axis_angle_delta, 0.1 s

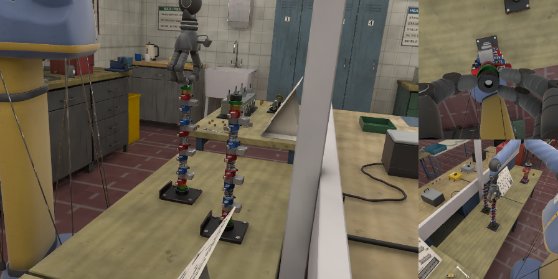R 589 -308 429, -1 0 -100, -52 -85 0, 30, tips 0 -27 159, 15 26 160, -15 26 160. Base. Camera 650 -1614 602, 2 96 -28, 100 -1 6

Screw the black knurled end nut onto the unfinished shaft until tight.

position: -0.1 0.0 -0.1; rotation: 0.00 0.00 1.00 24.0; gripper: 3.0; thumb: 0.0 0.0 0.0; index: 0.0 -0.1 0.0; middle: 0.0 0.0 0.0
base: 0.0 0.0 0.0
